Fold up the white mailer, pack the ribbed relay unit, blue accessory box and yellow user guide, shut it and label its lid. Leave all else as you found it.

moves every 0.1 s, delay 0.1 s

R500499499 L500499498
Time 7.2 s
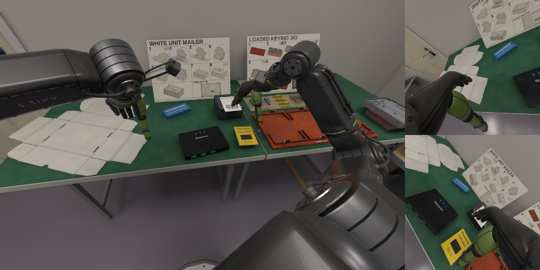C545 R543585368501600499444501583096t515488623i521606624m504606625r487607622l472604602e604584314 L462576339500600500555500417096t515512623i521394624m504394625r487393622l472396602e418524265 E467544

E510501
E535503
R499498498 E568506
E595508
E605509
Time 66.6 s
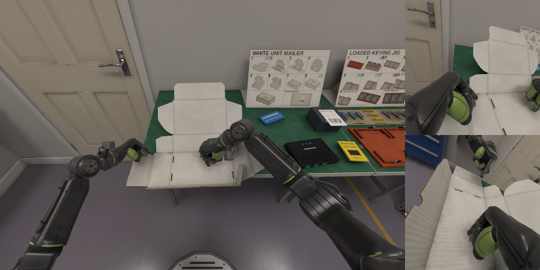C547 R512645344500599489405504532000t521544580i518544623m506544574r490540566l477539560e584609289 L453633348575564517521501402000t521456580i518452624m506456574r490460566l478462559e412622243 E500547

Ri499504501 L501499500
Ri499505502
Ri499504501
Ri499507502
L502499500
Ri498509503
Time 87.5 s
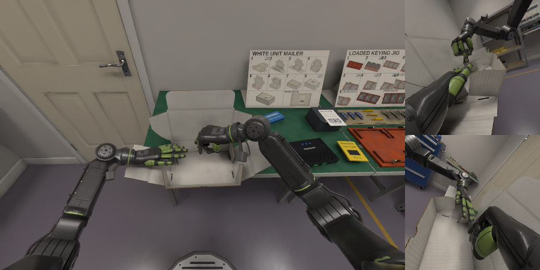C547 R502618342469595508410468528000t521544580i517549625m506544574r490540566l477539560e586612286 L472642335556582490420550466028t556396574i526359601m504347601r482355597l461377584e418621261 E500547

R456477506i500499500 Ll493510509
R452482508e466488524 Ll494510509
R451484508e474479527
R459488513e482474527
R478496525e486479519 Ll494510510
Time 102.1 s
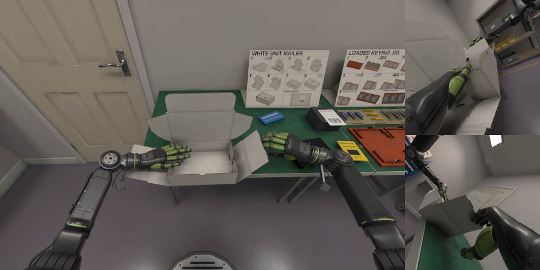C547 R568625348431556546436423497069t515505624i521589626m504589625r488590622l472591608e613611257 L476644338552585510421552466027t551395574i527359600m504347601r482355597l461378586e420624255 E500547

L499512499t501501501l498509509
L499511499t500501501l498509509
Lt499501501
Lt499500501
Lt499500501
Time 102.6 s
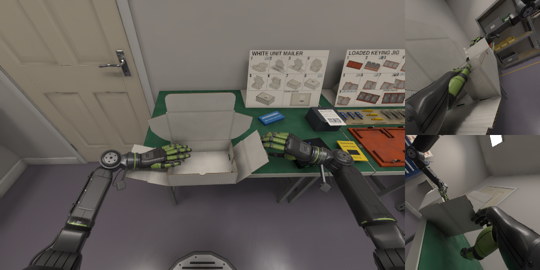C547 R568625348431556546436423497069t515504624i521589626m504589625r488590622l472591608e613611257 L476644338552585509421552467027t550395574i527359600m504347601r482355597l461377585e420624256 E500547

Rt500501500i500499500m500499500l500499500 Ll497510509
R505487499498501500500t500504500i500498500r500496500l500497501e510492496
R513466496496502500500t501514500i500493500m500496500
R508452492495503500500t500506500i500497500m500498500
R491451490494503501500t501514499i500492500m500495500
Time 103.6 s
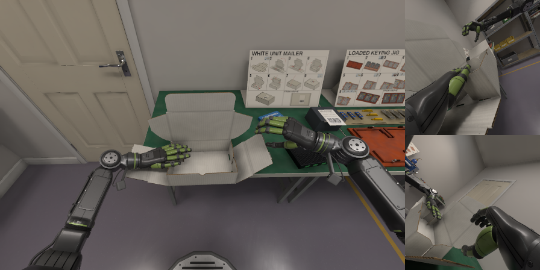C547 R551601341434562542437424514062t515509625i521586626m504586625r488586622l472588609e623601252 L476644338552585510421552467027t549394574i527359600m504347601r482355597l460378586e420624256 E500547

R442499496495503501500 Ll498509509
R441502498495503501500
R441504500495503501500
R447504501496503501500 Ll498509509
R455503500497502500500e486499529
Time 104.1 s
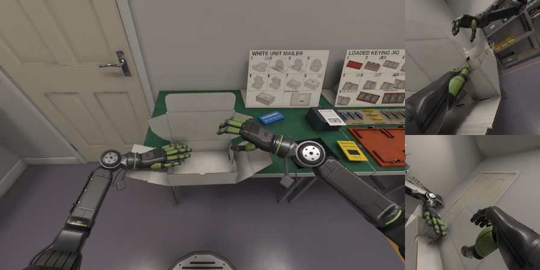C547 R520602339435565540440424526063t515508625i521586626m504586625r488586622l472588609e620598267 L476644338552585510421552467027t549394574i527359600m504347601r482355597l460377585e420624256 E500547

R460502499497501500500e472522517
R458503499497501501500e457540509
R451504501496503501500 Ll499509509
R446503505496503500500 Lt500500501
R445501514497502500500
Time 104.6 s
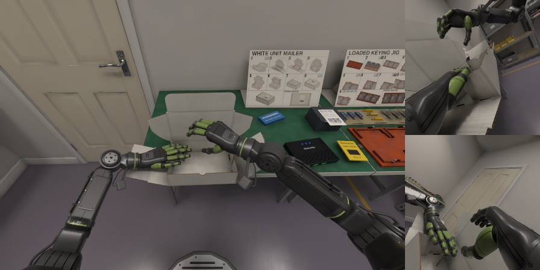C547 R496603338436567538442425533063t515508625i521586626m504586625r488586622l472588609e596615274 L476644338552585510421552467027t549394574i527359600m504347601r482355597l460377585e420624256 E500547

R454500522 Lt500501501i500498497
R470500528 Lt502502501
R485501531 Lt503502501
R495502532l500502499 Lt502501501
R499503531 Lt501500501
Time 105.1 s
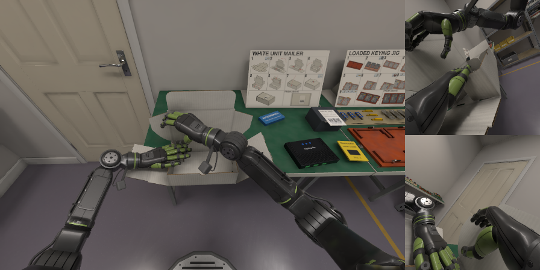C547 R478604351436568537442426535063t515508625i521586626m504586625r488586622l473588609e581614286 L476644338552585510421552467027t550395575i527359600m504347601r482355597l461377585e421624256 E500547

R500505528l499501499 Ll498510509
R500505522500501500500l499500500 Lt501501500
R501503512 L501512498
Lt501501500l502510510
Rl498500500 Lt500500501
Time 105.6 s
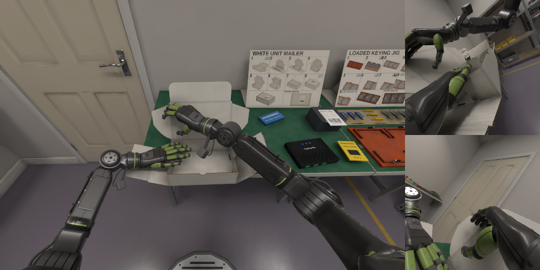C547 R478606361436567538442426535063t515508625i521586626m504586625r488586622l474589609e580609291 L476644338552585510422552467027t551395574i527359600m504347601r482355597l457377583e421624256 E500547

Rl497500500 L501512496l502510511
Lt498500500l503510510
Rl497498501 Lt500501500l503511511
hold
Lt500500501l503510511
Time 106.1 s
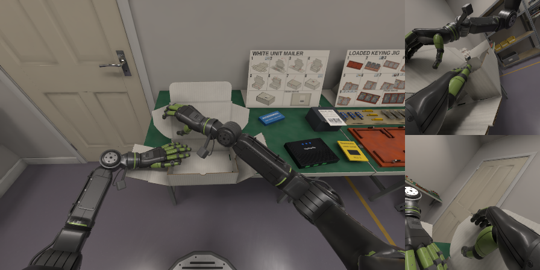C547 R478606361437567538442426535063t515508625i521586626m504586625r488586622l473588609e581609291 L476644339552585510422552466027t551395574i527359600m504347601r482355597l459377584e421624256 E500547

Rl497499501 Lt500500501
R501500501499500499500 Lt498500501
R502499504496499495500 Lt499500500l502512513
R504498502494499491500
R504494485l498498500 Ll502514514
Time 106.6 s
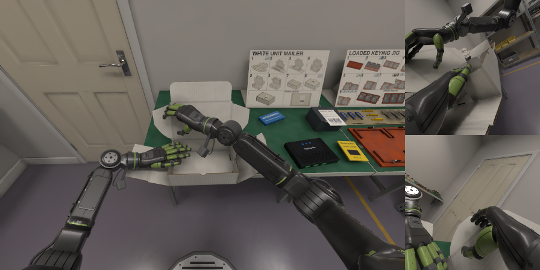C547 R479606362440572535438430536063t515508625i521586626m504586625r488586622l472588610e580607294 L476644339552585510422552466027t551395574i527359600m504347601r482355597l459375583e421624256 E500547

R505491466 Lt500500501l502514514
R516493458l498500500
R527496460l498502499 Ll500514513
R538498467500499500500l499502499 Lt500501501l498513512
R545499474501498500500l501501499 Ll497512511
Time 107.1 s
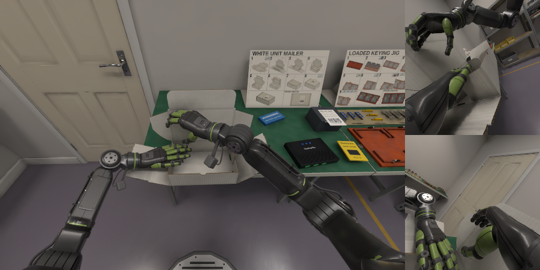C547 R488603345442574534436433538063t515508625i521586626m504586625r488586622l471587609e593612282 L476644338552585510421552467026t551394574i527359600m504347601r482355597l463378587e421624256 E500547

R551498486503497500500l502501500 Lt502502500l497511510
R555497495505497501500l502500500e557468478
R556495499505497501500e553463476 Lt503501500l496512510
R555496500504497501500e540473471 Lt503501501l496511510
R555496502505497501500e527486467 Lt504501501l495510509
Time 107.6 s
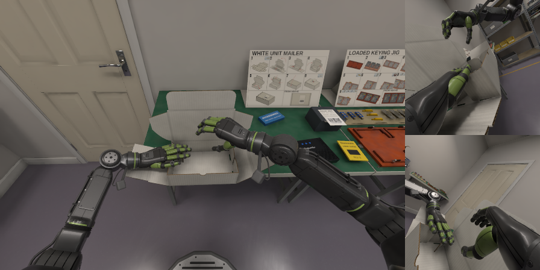C547 R516601339441572537435430530063t515508625i521586626m504586625r488586622l473588609e620598269 L476644338552585510421552467027t551395574i527359600m504347601r482355597l463379587e420624256 E500547

R556496502505497501500e518496465 Lt501501501l496509508
R556495501505497501500 Lt499500501l496510509
R556497502506497501500
R556503505506497500500 Ll496509508
R555509507506497500500 Lt501501501
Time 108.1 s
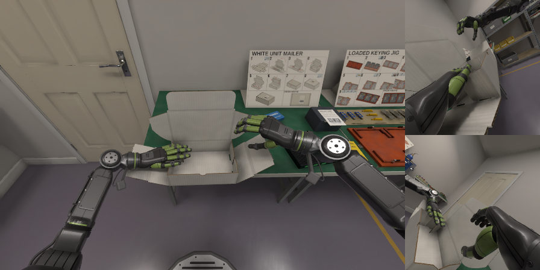C547 R546600340437567541435427519063t515508625i521586626m504586625r488586622l473588609e625598253 L476644338552585510421552467027t550394574i527359600m504347601r482355597l461378586e420624256 E500547

R555513509507497501500e497507492 Ll497509508
R554514509507497501500t500499500i500501500r500501500 Ll497509508
R548519510506497500500
R539526511506496499500 Lt501501501
R524538513507496498500 Ll497508507
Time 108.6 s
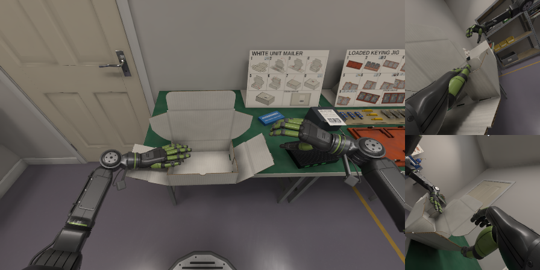C547 R574608344434561545435425506064t515507625i521586626m504586625r488587622l473588609e622602253 L476644338552585510421552467026t550394574i527359600m504347601r482355597l461378586e420624256 E500547

R512546514507497497500e484512520
R503532509504498497500
R500511504
R499501501500500499500 Ll497509508
hold
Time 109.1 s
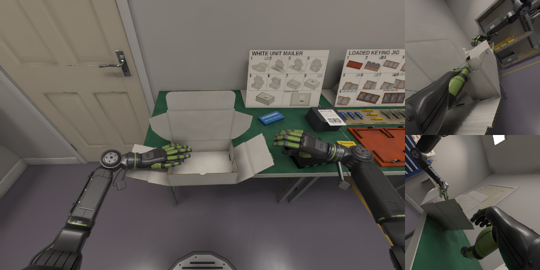C547 R580623348434559547432427497064t515507625i521587626m504586625r488587622l473588609e618606258 L476645338552585509421552467026t549394574i527359600m504347601r482355597l460378585e420624256 E500547

Ll497509509
R498500501 Ll497509509
R497507501 Ll497509509
R495518500t500497500i500503500m500503500r500503500l500503500 Ll498508508
R488517500
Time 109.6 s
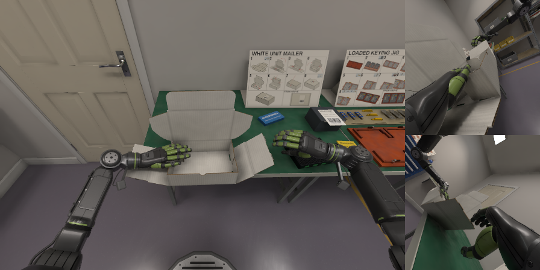C547 R579625348434559547432427497064t515507625i521587626m504586625r488587622l473588609e616607258 L476644338552585509421552467026t549394574i527359600m504347601r482355597l460377585e420624256 E500547

R480508500m500503500
R476498499500500501500l500501500 Lt502501502
R475490499500500504500t500498500i500502500m500502500r500502500l500502499
R473486499500500505500e497505496 Ll497509508
R471485500500500504500t500497500i500503500m500503500r500503500l500503499 Lt500501501
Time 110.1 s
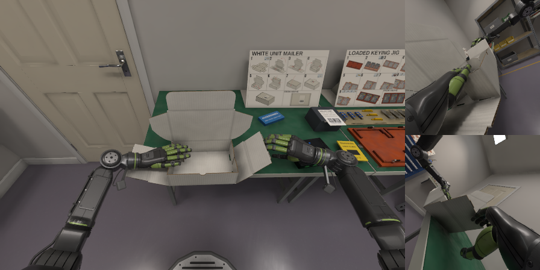C547 R568626348432557547435424497071t515504625i521590626m504590625r488591622l473591609e613611256 L476644338552585509421552467027t551395575i527359600m504347601r482355597l461377585e420624256 E500547

R468488500500500504500m500503500 Lt499501501
R466490500500500504500 Lt500501501l497509508
R475494500i500502500 Lt502502501
R489497500 Lt502501501l496509509
hold
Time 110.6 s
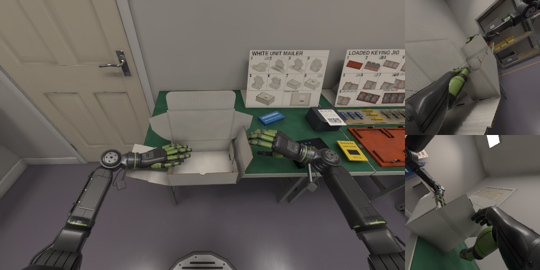C547 R554620347429553547439421498076t515501625i521593626m504593625r488593622l473594607e610614255 L476644338552585509421552467027t549395575i527359600m504347601r482355597l461378586e420624256 E500547

Ll496508508
Ri500501499 Ll497508508
hold
R499500501i500500499 Lt502501500
Ri500499500
R499500501
Ri500500501
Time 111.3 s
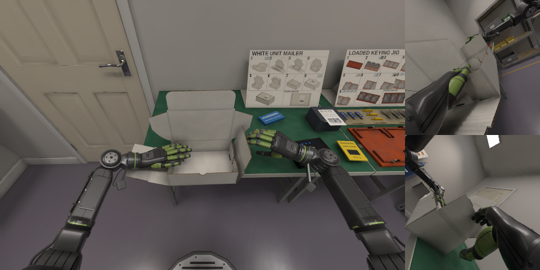C547 R554620347429553547439421497077t515501625i521593625m504593625r488593622l473594607e610614255 L476644338552585509421552467027t549394574i527359600m504347601r482355597l460376584e420624256 E500547

R499500501 Lt502501501
Ll498509509
R494500501t500498500i500502500m500501500r500502500l499501499
R479500500500501501500
R466500499501502501500i500502500m500501500e490508498 Lt501501501
R464502499502503498500i500502500e492507496
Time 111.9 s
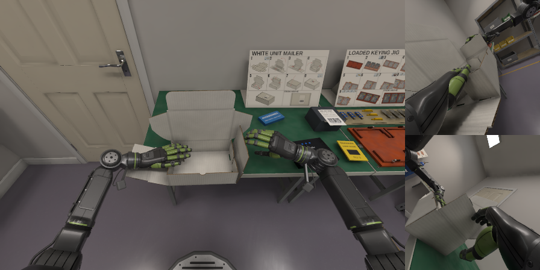C547 R548621347429552547440420498079t515499625i521594626m504594625r488595622l473593608e607616255 L476644338552585509421552467027t550394574i527359600m504347601r482355597l460376584e420624256 E500547

R467506499504505493500r500496500l500501500e495505496
R471511500506506487500t500509501i500497500m500497500
R475514502507506482500t501521501i500490501m500494500
R479517505507507479500t501531498i500484500m500491499 Ll498510509
R485516506507506480500t501525497i500485500m500492500
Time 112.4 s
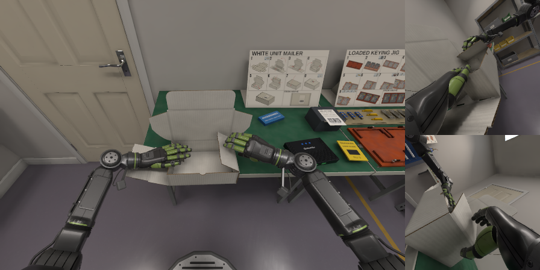C547 R534626347446560559424435497061t515513626i520589626m504590625r488591622l473593608e608615255 L476644338552585509421552467027t549394574i527359600m504347601r482355597l460377585e420624256 E500547

R491510504505503488500t500486499i501504499m500503500 Lt501501501
Rt503480499i501509499 Ll498509509
Rt504478499i502510499m500505500 Ll499509509
Rt501492499i502506499
Rt500501500 Ll499509509
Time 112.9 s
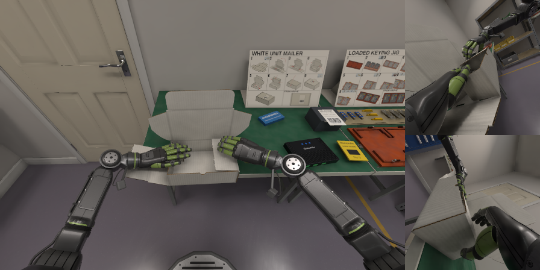C547 R532629349458563565415447496077t516499624i521592625m504590625r488591622l473593608e610614256 L476644338552585509421552467027t548394574i527358600m504347601r482355597l460377585e420624256 E500547

Rt499504500i501501500 Lt501501501
Ri501499500
R499500501500500499500t500504500i501496500m500498500r500499500l500499500
R499502501499500495500t500507500i500492500m500495500r500496500l500497501 Lt501500501
R499504503499499490500t500507500i500492501m500495500l500493501 Li500498497
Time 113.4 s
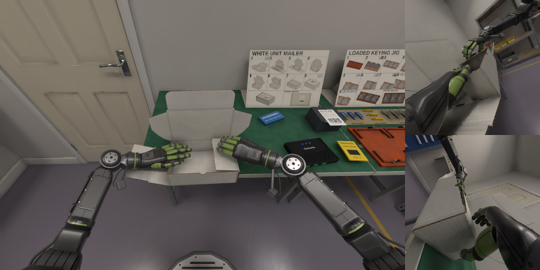C547 R532629349458564565415448497072t515504624i521593624m504589625r488590622l473592608e610613257 L476644338552585509421552467027t548394574i527358600m504347601r482355597l460377585e420624256 E500547

R499504504499498487500t500505500i500491501m500495500r500496500
R499505504499498486500t500505500i500494501m500501500r500495500l500495500 Lt502502501i500499499
R499506505499499486500t500506501i500494501m500501500 Lt501502501i500499499
R499506505498499487500t500507500i500493500m500499500r500495500l499497500 Lt503502501i500499498
R500506504497499488500i500493500m500497500 Lt501501501i500499498
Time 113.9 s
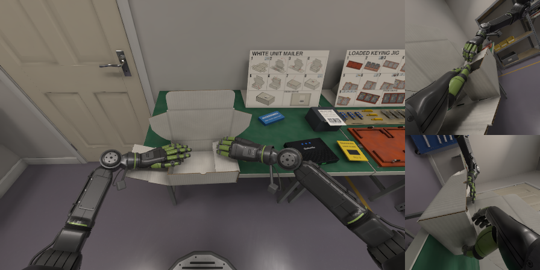C547 R532632350473573563405469495059t515513624i521588625m504586625r488583622l473584609e613608266 L476644338552585510421552467027t549394574i527358599m504347601r482355597l460377585e420624256 E500547

R500507504496499489500t500504500i500493500m500497500r500496500l500497500 Li500499499
R500507504496499489500t500504500i500493500m500497500r500496500l500497500 Lt500500501i500499499l499509509
R501507503495499489500t500505500m500497500l500497500 Lt500500501
R501508503493499490500i500494500m500496500r500497500l500497500 Li500499498
R501509502491499491500t500504500i500495500m500496500r500497500l500497500 Lt500501501
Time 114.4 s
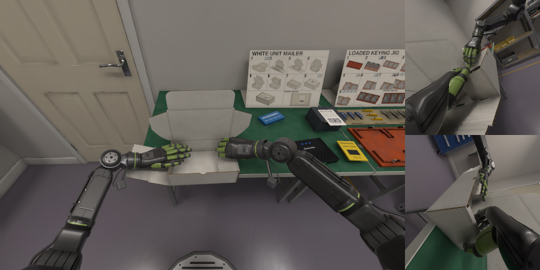C547 R533636351487582556401489494046t515520624i521581625m504581625r488578622l472579609e610605273 L476644338552585509421552467027t550394574i526358600m504347601r482355597l460377585e420624256 E500547

R501510501488499493500t500504500i500495500m500496500r500496500l500496500 Lt501502501
R501510501486499495500t500504499i500495500m500496500r500496500l500496500 Li500497496
R502510501485499495500t500504499i500495500m500497500r500496500l500496500 Lt503502501
R502509500484500495500t500504499i500495500m500497500r500497500l500497500 Lt503501501
R502506500488500497500t500505499i500495499m500497499r500497500l500497500 Lt504501501
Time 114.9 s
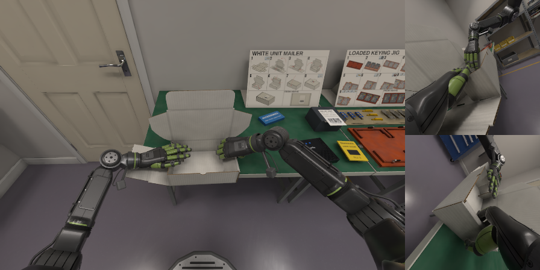C547 R534642350497594535400499494035t515525623i521575625m504575625r488572622l473574609e605603282 L476644338552585509421552467027t549395574i526360601m504347601r482355597l461377585e420624256 E500547

R502503500493500498500t500505499i500494499m500497499 Lt502501501
R501501500496500499500t501506499i500494499m500497499r500498500l500498500 Lt500501501
R501500500t501506499m500497500
R501500501499500500500t501507499i500494499m500497500r500498500l500498500 Lt501501501
R501500501498500500500m500497500r500498500l500498500
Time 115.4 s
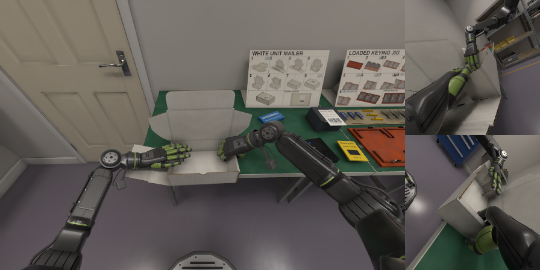C547 R535643350499597525400501494024t515531623i521570625m504570624r488569622l473571609e604602284 L476644338552585509421552467027t549395574i526359601m504347601r482355597l461377585e420624256 E500547

R501499500498500500500t501506499i500494499m500497500r500497500l500497500 Lt502501501l498510509
R501499500498500500500 Lt501501501
R501500501498500500500t501506499i500495500m500498500r500498500l500498500
R501500501498500501500t501506499i500495500m500498500r500497499l500498500 Ll497509509
R501499500499500502500m500498500l500498500 Ll497509509
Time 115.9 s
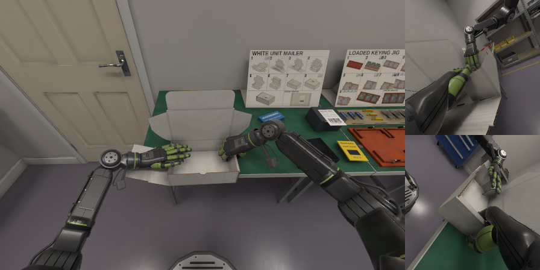C547 R536643350499598521400500494017t515535622i521566625m504567624r488565622l473567609e603601285 L476644338552585509421552467027t549395574i526359601m504347601r482355597l461378586e420624256 E500547

R501499500500500503500t500506499i500495499m500497500r500497500l500497500 Lt503501501l497509509
R501499500500500504500t501508498i500494499m500497500 Lt502501501l498509509
R501499500500500505500t501511496i500493498m500497499
R500499500499500505500t502512495i500493498m500497499
R500498500499500504500r500496498 Ll498509509
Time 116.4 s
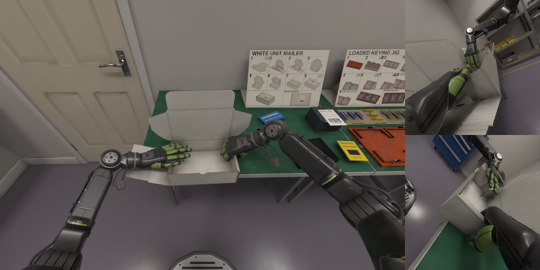C547 R537643350492598520400493494009t515538622i521562624m504563624r488563622l473564609e604602283 L476644338552585509421552467027t550395574i526359601m504347601r482355597l460377585e420624256 E500547

R499498500500500504500t502514495i499492497m500496499l500498500 Lt501501501
R499498500500500505500t502516494i499491497m500496499r500497499
R499498500500500505500t502518493i500491497m500496499 Ll498509509
R499497501500500504500t503518492i500491497
R499497501500500503500t503520492i500489497m500495499r500497499
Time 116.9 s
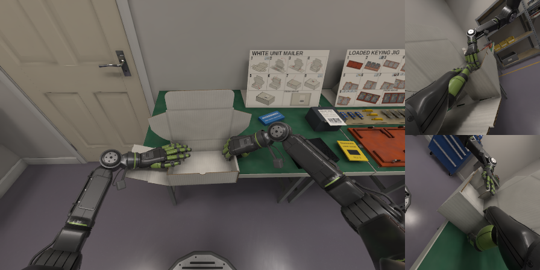C547 R537643350484597519401485494004t515541621i521559624m504561624r488561621l473563609e605603281 L476644338552585510421552467027t549395574i526359600m504347601r482355597l460377585e420624256 E500547

Ri499489496m500494498
hold
Ri499489496
hold
R498498501508502501500t502514494i500492497m501496498
R497497502519504502500t501509497i500495498m501497499r500498499
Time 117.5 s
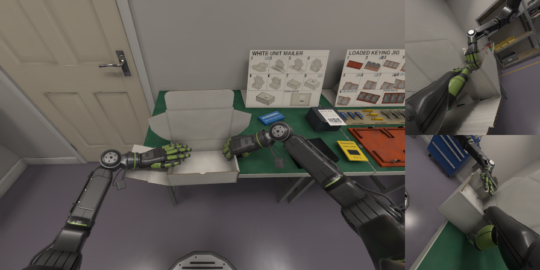C547 R537643350483596520402484494004t515540622i521559624m504560624r487561621l473564609e605604280 L476644338552585510421552467027t549395574i526359600m504347601r482355597l460377585e420624256 E500547

R497496503526505502500t500506498i500497499m500498499
R497497504528505501500t500505499i500499500m500499500r500499500
R498499505527505500500t498505499i500500501l500499500 Ll499510509
R498501505525504499500t497504498i500501500
R498506503518503499500i500499499m500501500 Ll500510509
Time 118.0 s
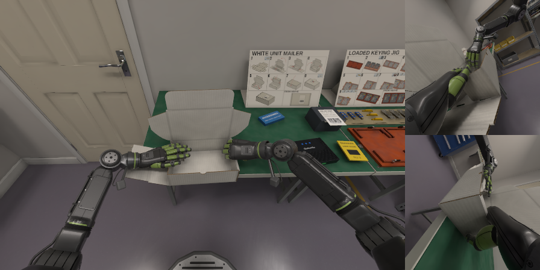C547 R536641353484577561401485494008t517536624i521559625m504560625r487562622l473564609e610609267 L476644338552585510421552467027t549395574i526359600m504347601r482355597l460378585e420624256 E500547

R499513502509501499500t497507498i500498499m500499500
R500516500504500499500t500506499m500498500
Ll499508508
hold
Lt502501501
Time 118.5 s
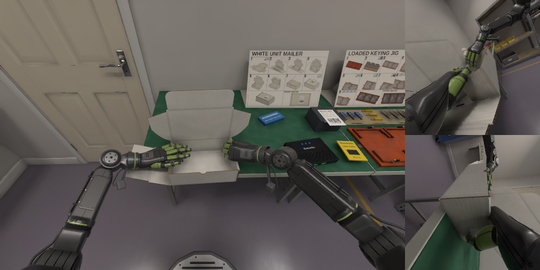C547 R536640355485571569401485495008t516536624i521558624m504560625r487562622l473564609e610610266 L476644339552585509421552466027t549394574i526359600m504347601r482355597l460378586e421624257 E500547

hold
Ll500509508
Rt500505498
Ll500509508
Ri500499500 Ll499507508
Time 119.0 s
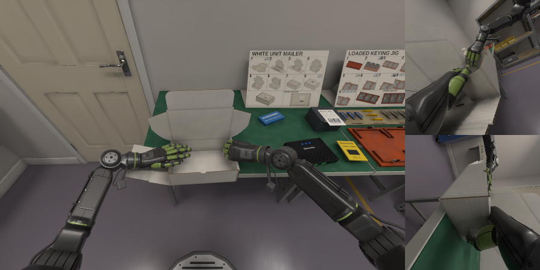C547 R536640355485571569401485495008t516536624i521558624m504560625r487562622l473564609e610610266 L476644339552585509421552466027t548394574i526359600m504347601r482355597l461379586e421624257 E500547

R499517500
R498520500 Ll499508508
R498521500
hold
hold
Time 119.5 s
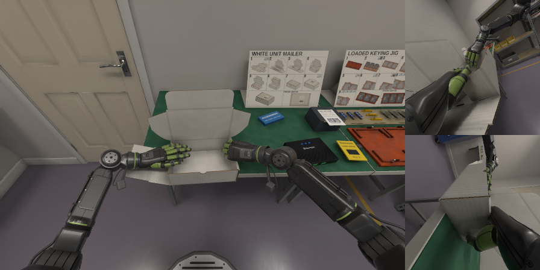C547 R535640355485571568401484495008t515536624i521558624m504559625r487562622l473564609e610610267 L476644339552585509421552466027t548394574i526359600m504347601r482355597l460378586e420624257 E500547

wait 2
Ll500508508
hold
Ll500507508
hold
R499519500t501512497i500496499m500498499r500498499l500499500
R499516500t502521492i499491497m500495498r501497499l500498500 Lt502500500l500507508
R498512500t503527488i499488495m500493497r501496499 Ll500508508
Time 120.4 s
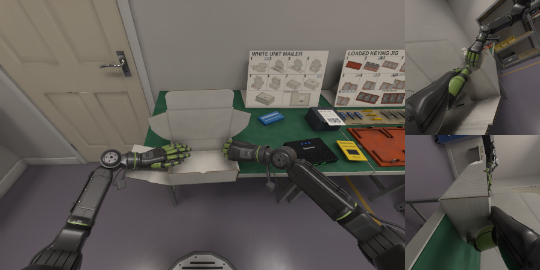C547 R536640355485572568401484495007t515536624i521557624m504559625r487561622l473564609e610610267 L476644339552585510421552466027t549394574i526359600m504347601r482355597l460376584e420624257 E500547

R498509500l500498499 Lt502501500l499509509
R498507500t503527488l500497499
Rl500498500 Ll499509509
Rr500496499 Lt501501501
Lt502501502
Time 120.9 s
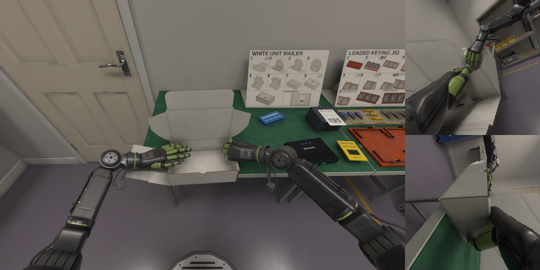C547 R536640355486571569401486494004t515537624i521556624m504558624r488560622l473563610e610610266 L476644338552585509421552466027t550394574i526359600m504347601r482355597l461377585e420624256 E500547

R498508500l500497499 Lt501501502l498509509
R498511500
R498513500 Lt501501501
R498515500
R498517500
hold
Ll500509509
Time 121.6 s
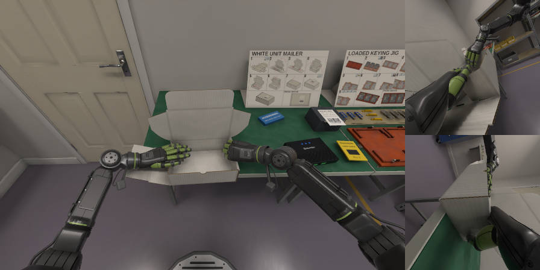C547 R536640355486572568401485495004t515537624i521555624m504558624r487560622l473563609e610610267 L476644339552585509421552466027t549394574i526359600m504347601r482355597l460377585e420624257 E500547

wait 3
R498519500t503525490i500491497m500495498l500498500
R498520500t503521491i500493497m500496498
Rt502519493i499494498m500497499r500497499
Rt502517494i499495498
Rt502516495i499496499m500498499 Li500500499
Rt502515495
Ri500497499
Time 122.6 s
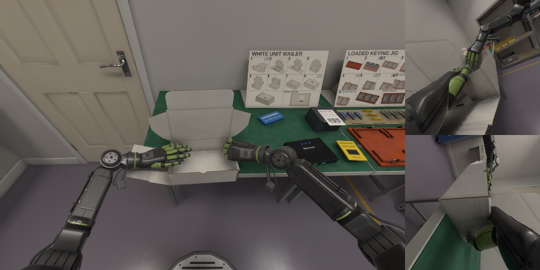C547 R535640355485572568401485495005t515536624i520556624m504558625r487560622l472563610e610610267 L476644339552585509421552466026t549394574i526360601m504347601r482355597l460377585e420624257 E500547

Rt502514495 Li500499499
Li501496495
Ll500509509
Rt502513496 Lt502501500
Rt502512496i500498499m500499499r500498499 L500510499
Rt501511496 L500509499
Rt501510497i500499500m500499500 L500507498i500497496
L500506498l500509508
